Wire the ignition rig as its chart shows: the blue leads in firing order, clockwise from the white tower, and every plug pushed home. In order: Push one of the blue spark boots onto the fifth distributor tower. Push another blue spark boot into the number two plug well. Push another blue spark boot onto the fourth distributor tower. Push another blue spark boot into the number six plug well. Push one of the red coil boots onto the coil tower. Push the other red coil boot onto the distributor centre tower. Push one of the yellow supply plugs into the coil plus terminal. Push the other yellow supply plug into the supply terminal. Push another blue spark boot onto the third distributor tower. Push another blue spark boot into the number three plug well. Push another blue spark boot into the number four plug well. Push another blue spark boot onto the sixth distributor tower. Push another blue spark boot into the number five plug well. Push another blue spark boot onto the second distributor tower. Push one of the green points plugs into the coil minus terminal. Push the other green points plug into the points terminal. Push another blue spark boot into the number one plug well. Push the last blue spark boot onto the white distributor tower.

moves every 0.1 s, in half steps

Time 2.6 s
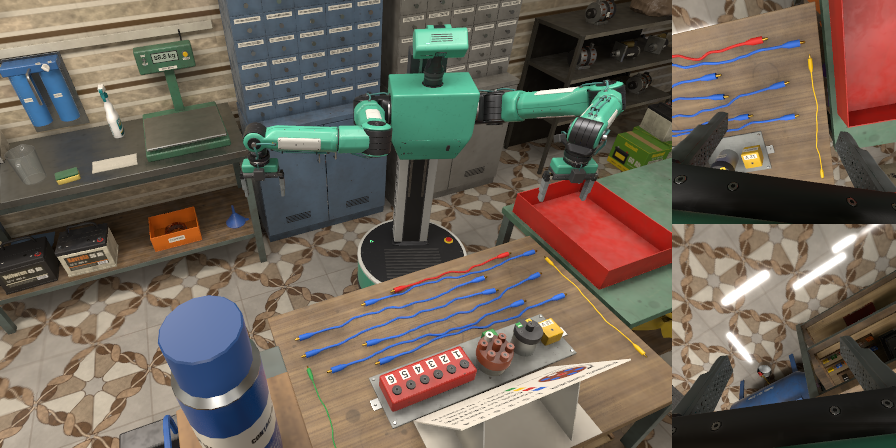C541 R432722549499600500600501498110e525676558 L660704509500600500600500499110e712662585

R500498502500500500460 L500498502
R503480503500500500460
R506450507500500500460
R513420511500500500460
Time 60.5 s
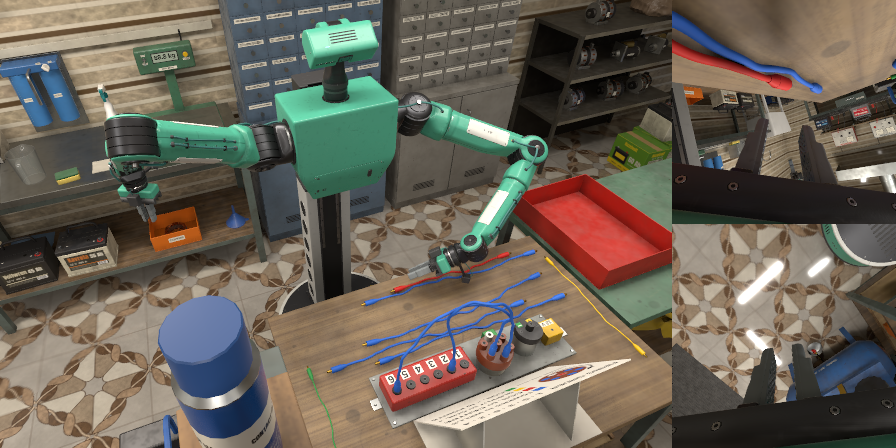C541 R343725523500600500599500484017e386616461 L551765493413549496480457412032e649697561

L500502502500500500500
hold
L500498502500500500490
L513482505500500498500
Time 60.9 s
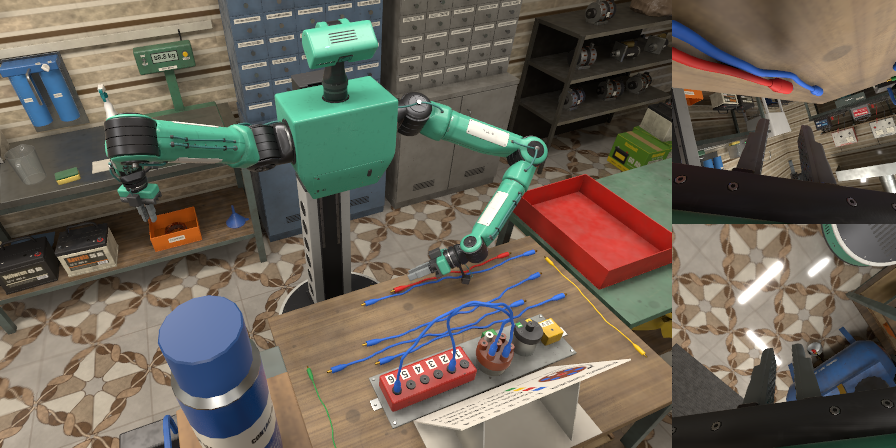C541 R343725523500600500599500484017e386616461 L551766493413549496480457412021e649697561

L534456513501498496500
L556444520500494482500
L574452528502488465500
L577466532503484452500
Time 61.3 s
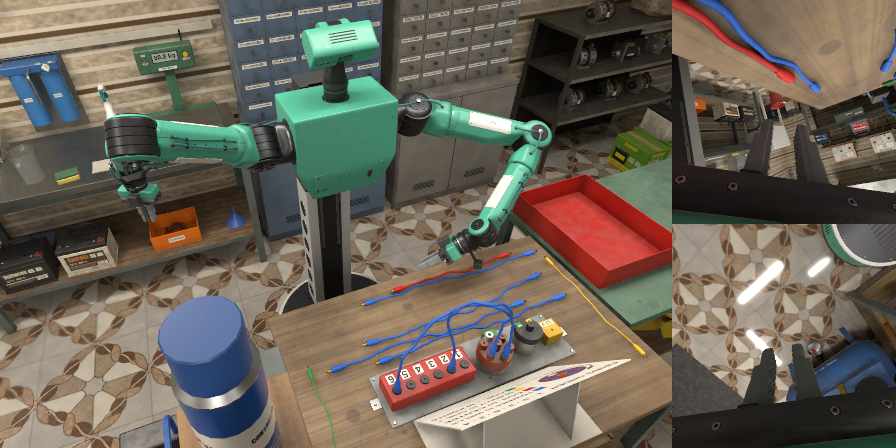C541 R343725523500600500599500484017e386616461 L559758496418557493479459411022e653685570

L570478529504482448500e510434545
L563486527506482447500e508446535
L563490525508480447500
L565494526508478447500
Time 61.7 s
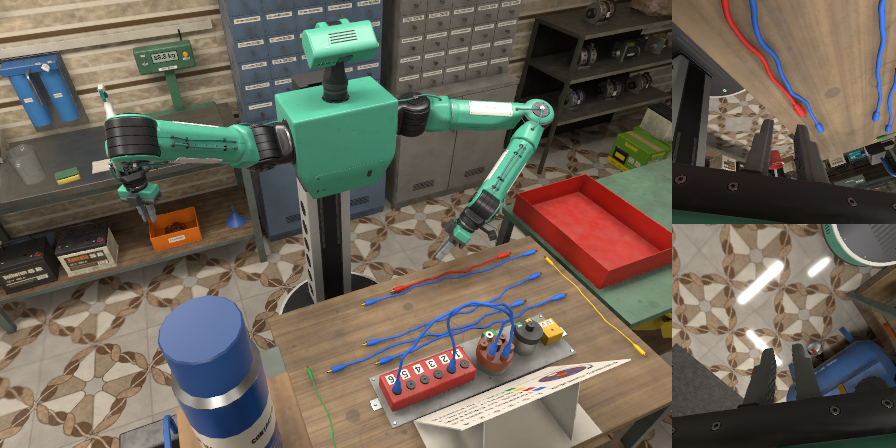C541 R343725523500600500599500484017e386617460 L575753503450586487479473406022e655674580

L568498528509476449500
L568500530509476449500
L568502530511476448500
L568506530513474448500
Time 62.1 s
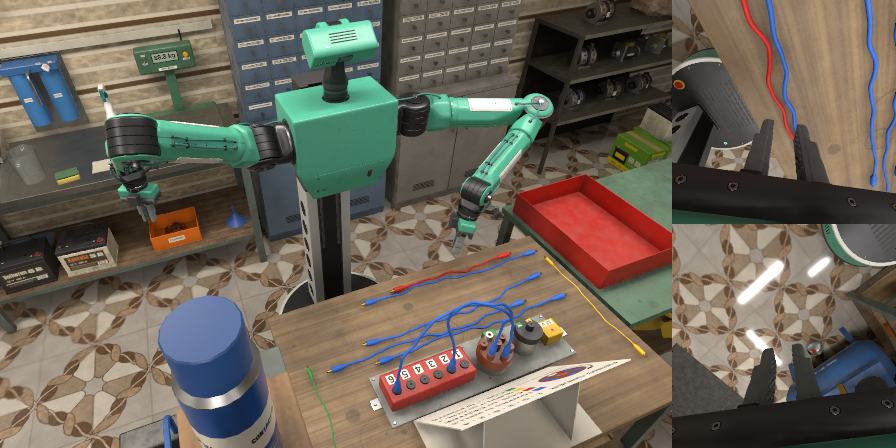C541 R343725523500600500599500484017e386617460 L590753508487598487488486402022e655672582

L568508528513474450500
L568510528511474450500e501502461
L566512528511474450500
L563514527513472450500
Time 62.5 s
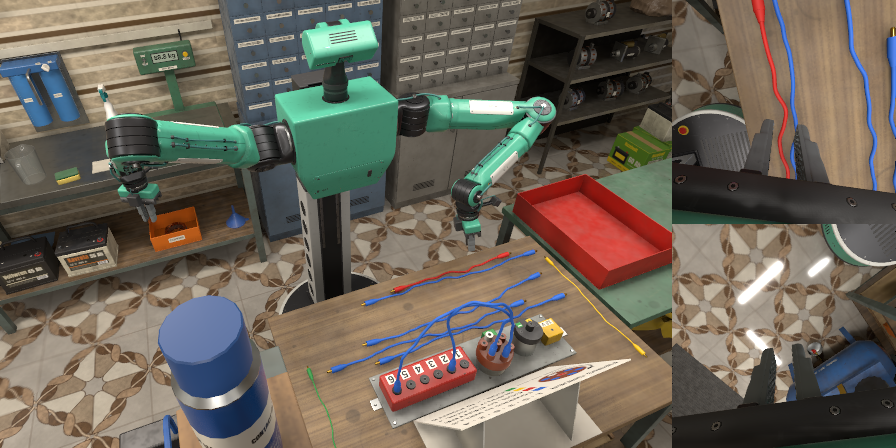C541 R343725523500600500599500484017e386617460 L604755514524597496505495400022e655672576

L562516527515472449500
L562520527515472449500
L562526527514472452500
L562536529513476458500
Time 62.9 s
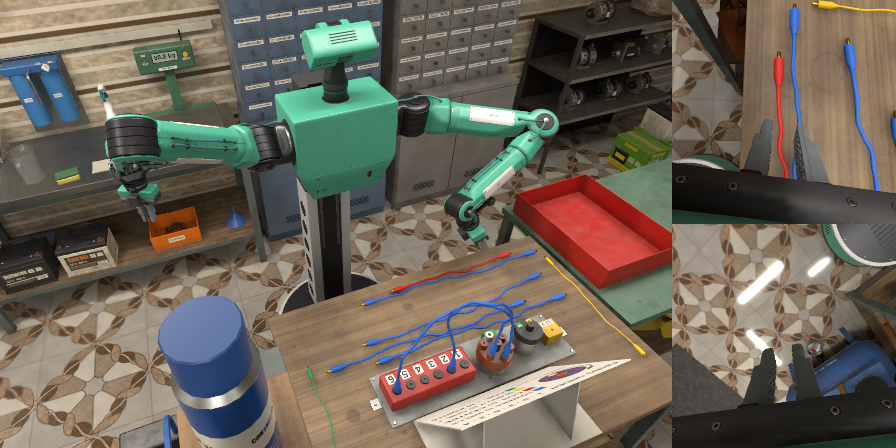C541 R343725523500600500599500484017e386617460 L617759519555582514525500403022e654677564

L562546529510482465500
L553550525507488478500e494520481
L537550518504494491500
L521536510
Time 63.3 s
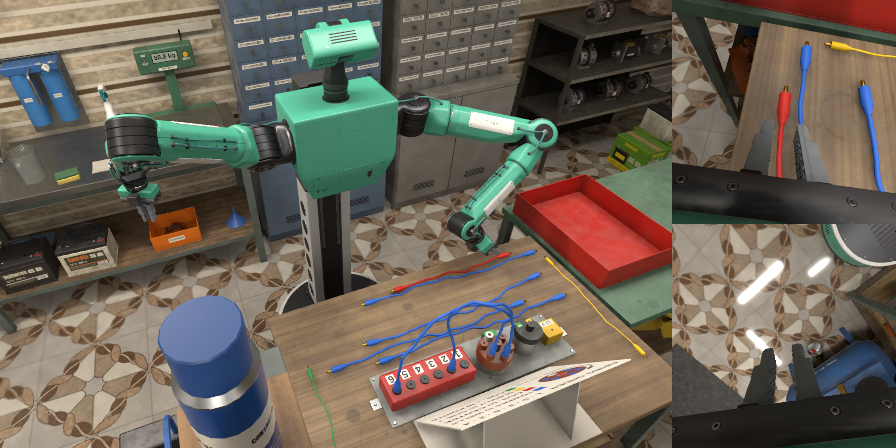C541 R343725523500600500599500484017e386617461 L628769524566571524534500406022e653682560

hold
L500502502
hold
hold
hold
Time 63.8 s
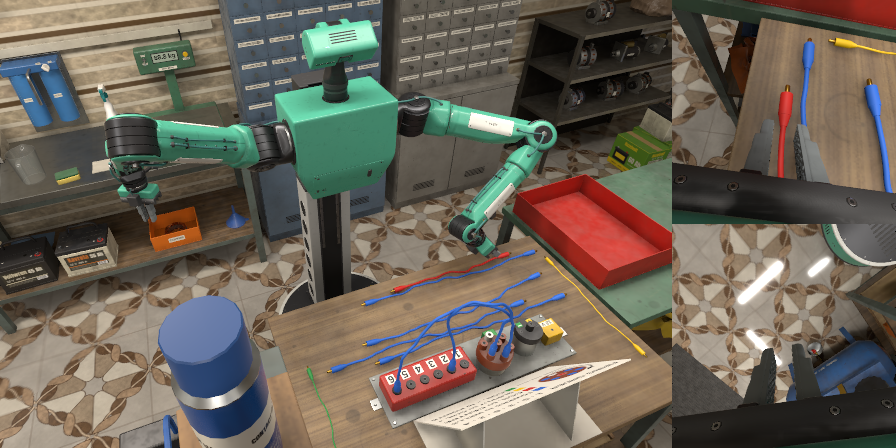C541 R343725523500600500599500484017e386617461 L629771524566571524534500406022e652682561

L523504509
L545512516500498500500
L547518518
L536524514500498500500
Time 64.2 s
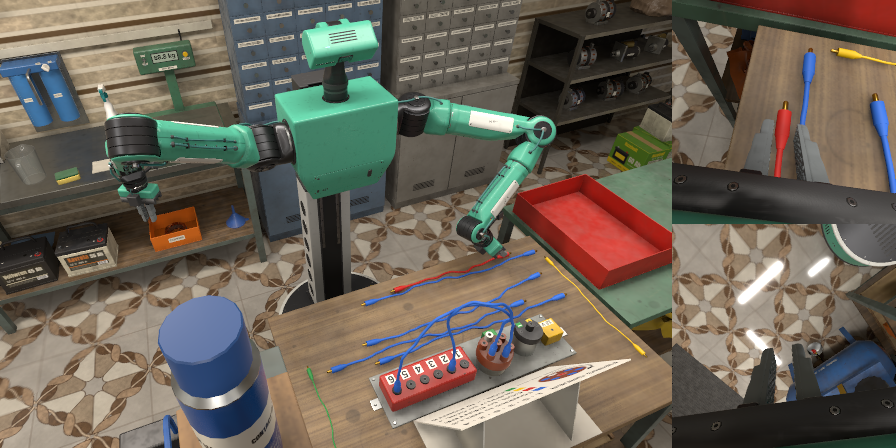C541 R343725523500600500599500484017e386617461 L637774527566571525535500406022e653681566

L523524509
L513522505
L505516503
L501510504
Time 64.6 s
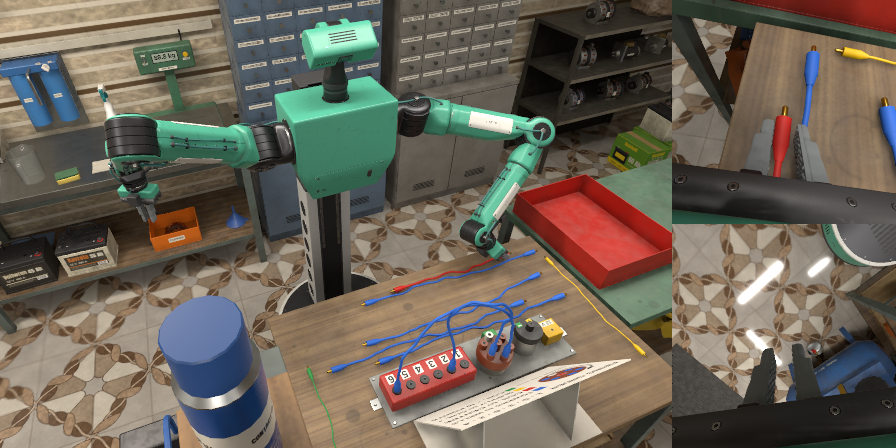C541 R342725523500600500599500484017e386617461 L639778528566570525535500407022e653682567

L501512504
L501514504500500502478
L501514504500500502500
L501514504
